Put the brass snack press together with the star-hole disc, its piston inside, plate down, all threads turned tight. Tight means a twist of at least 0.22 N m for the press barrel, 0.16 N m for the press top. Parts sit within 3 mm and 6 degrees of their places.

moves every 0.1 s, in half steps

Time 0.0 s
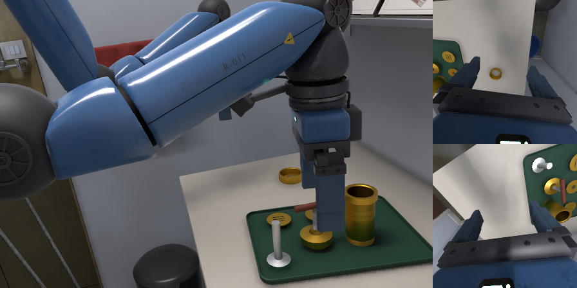C521 R524568356500600500505500600094e452525325 L496568474500600500505500600094e435534430

hold
B500503502
B501511508
B501522516
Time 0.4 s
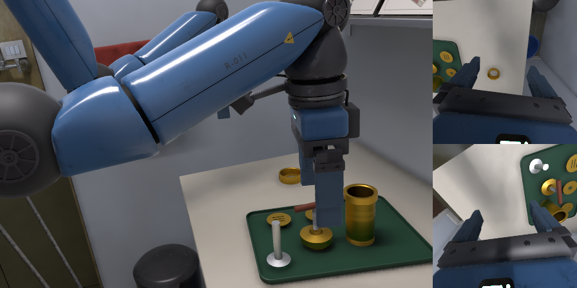C521 R524568360500600501503499600094e453525328 L495567478500600501503499600094e435534432

B501533524
B501541530
B502547535
B502550537
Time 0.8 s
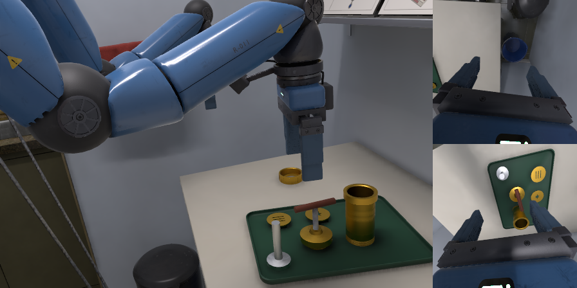C521 R525568393500600500493500600094e456525350 L484568507500600500494500600094e429534452

B501551538
B501549536
B501545534
B501539529
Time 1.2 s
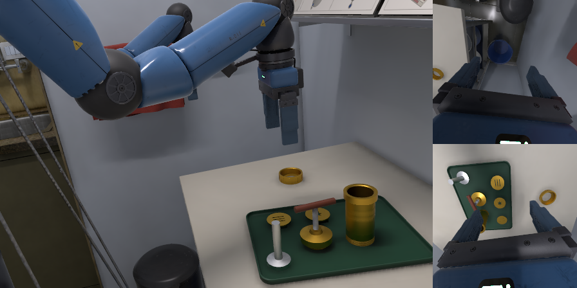C521 R522568429500600500483500598094e458525379 L469568538500600500483500598094e420534478

B501531524
B501522516
B501511508
hold
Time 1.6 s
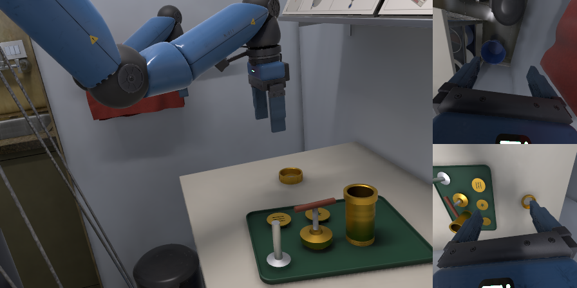C521 R519568443500600499479501598094e458525393 L462568550500600499479501598094e415534490

hold
hold
hold
hold
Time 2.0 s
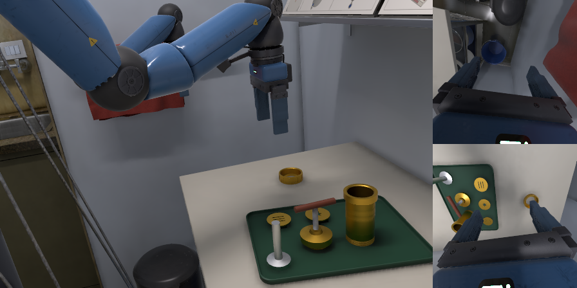C521 R520568440500600500479500598094e458525393 L463567547500600500479500598094e415534489

R499500506 L501504502498498497496 B500500500
R502504496500498500500 L520514476492490489500
R506510484500494500496 L541522447484480477494
R508514477500492500500 L556528424474470470500
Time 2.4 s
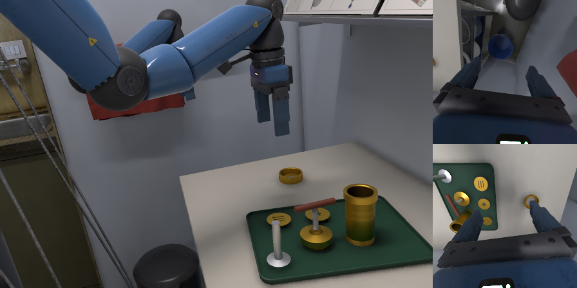C521 R521569440500600500476500597094e458525392 L469571541512599492469512594088e413535487

R508514477500492500493 L565534415465462468500
R509516479500492500500 L565536415458456471500
R509516479500490500497 L562534422453454475500
R511518478500490500500 L559532427451454478500
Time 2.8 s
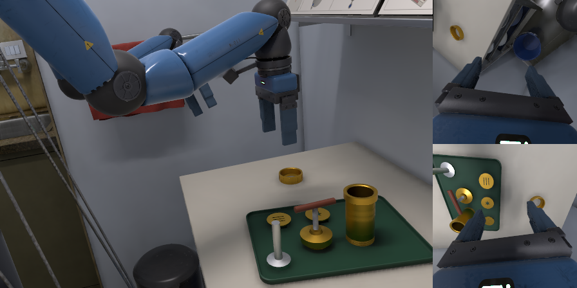C521 R523573434500600500469500595084e458526389 L483579522537588470447547570088e409537481

R512520475500490500496 L557528428450454484500
R512520472500490500500 L553526429449456490500
R510518473500490500497 L550524433447456494500
R510518476499490498500 L548522437444456497500
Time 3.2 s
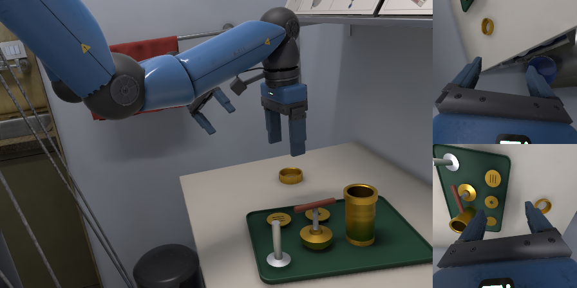C521 R525577428500600500462500593077e458527387 L494585507555570454433570526088e406538477

R509516479499490498500 L546522441445456502500
R509514481500492500500 L544522445445458505500
R509514481500492500500 L542522446444458507500
R509514481500492500500 L542522448445460509500
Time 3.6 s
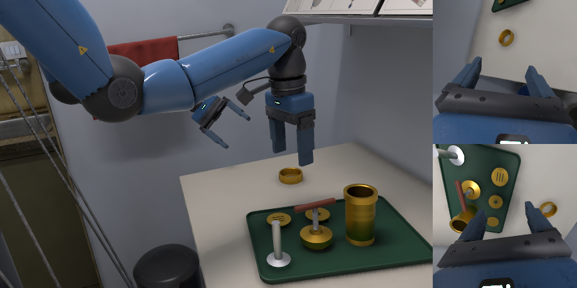C521 R527581424500600500456500590077e458528385 L504590495568552448430566474088e405538475

R509512481500492500500 L542522448445460512500
R507512483500494500500 L540522450444460515500
R506510484500494500500 L537522452445462516500
R505510487500494500500 L535522456448464517500
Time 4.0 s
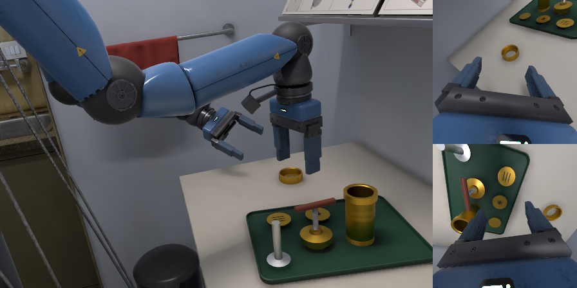C521 R529583420500600500451500587077e458528383 L512595484577540451437538432088e406538474

R505508489500496500500 L534520459451466517500
R505508489500496500500 L529516465457470515500
R503506490500496500500 L524514471463474514500
R501504494 L518512477471480511500
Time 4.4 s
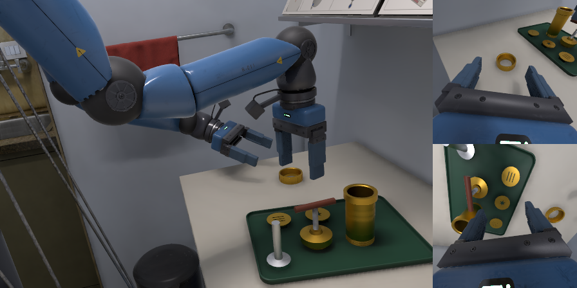C521 R530585418500600500449500586077e459528382 L519599477583535457452507413088e407538473

L515510482479486508500
L508504490489492505500
R500498500
hold
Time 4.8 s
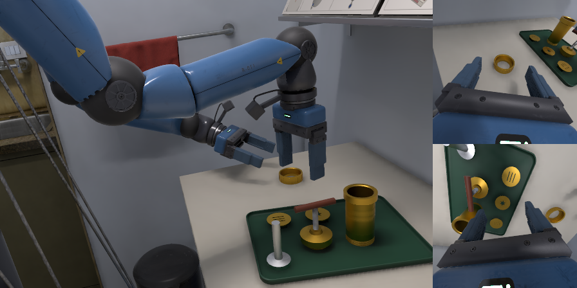C521 R530585418500600500449500586077e459528382 L520600475584534459456499410088e408538473

hold
R513528501500500500495 L513512491502500499493
R527560503500500500487 L528524480502500499492
R532576504 L540530477
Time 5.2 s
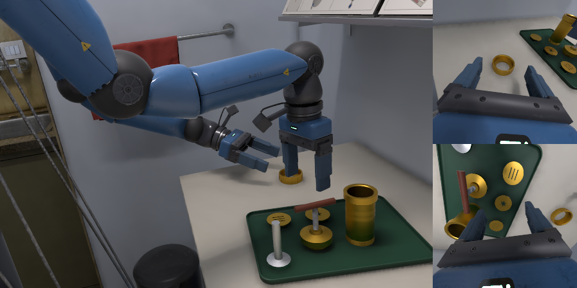C521 R534594419500600500449500586075e462526383 L524603472585534459456500410080e411537474

R531580503 L544532479
R521572502 L541528481
R510560500 L535522483
R502546499 L524518486
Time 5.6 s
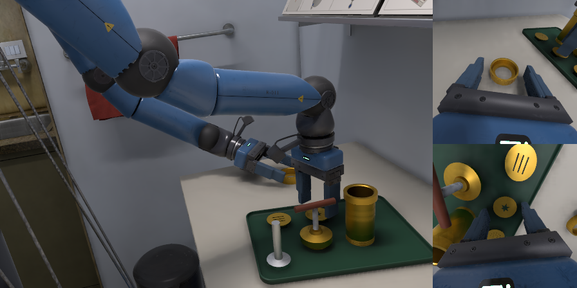C521 R538609419499600500449500586064e470520387 L533609468585534459456500410080e426534477

R499532498 L518512490
R500516500 L511506495
hold
hold
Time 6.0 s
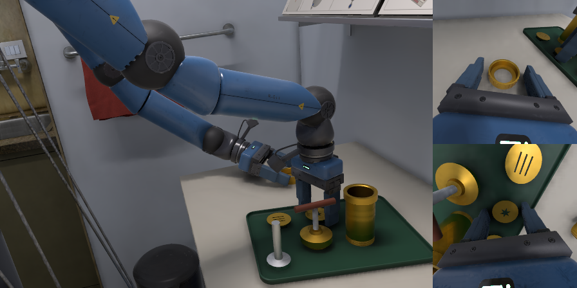C521 R538612419500600500449500586064e473518388 L534610467585534459456500410080e433531478

hold
R498500501500500500479 L497500500500500500460
L498500501500500500460
L500498500500500500460
hold
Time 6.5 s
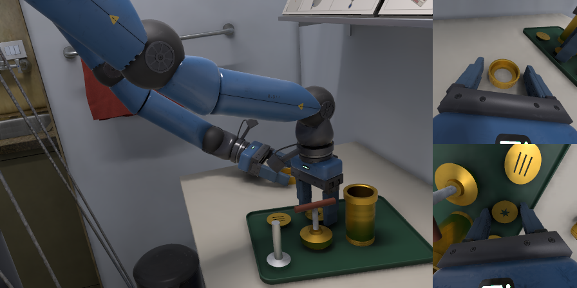C521 R537612419500600500449500586052e473518388 L534610467585534459456500410080e432531478

hold
L500500500500500500460
L500500500500500500490
L500500500500500500490
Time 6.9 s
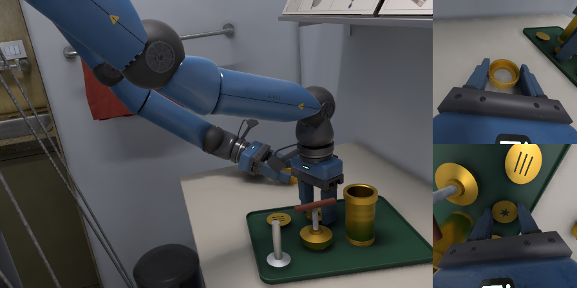C521 R538612419500600500449500586049e473518388 L534610467584534459456500410059e432531478

R500496500 L499498498500502500490
R500482503500498500500 L494484487500506500500
R496466508 L487470475499512498500
R484466523499494498500 L475474454500522497500
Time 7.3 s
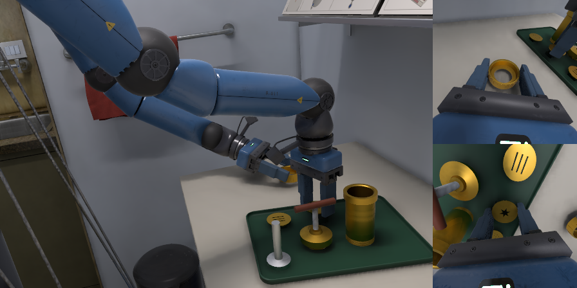C521 R537608421500600500448500585048e471520387 L533607463581534453450500413059e427533476

R476472542499490498500 L467488440500530500500
R470478555500488500500 L466498438500530500500
R471480560501486502500 L472500446499528498500
R471482557501488502500 L477506457500524500500
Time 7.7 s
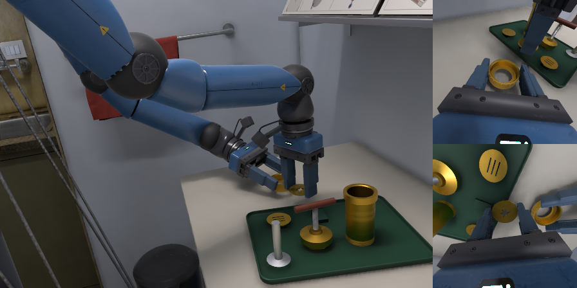C521 R531603432500600500440500580048e466521391 L525606450569534437432501426059e426534475

R474482553500488500500 L484510467500518500500
R475484547500490500500 L490518482500510500500
R477484543500490500500 L497520495
R480486538500492500500 L500512500
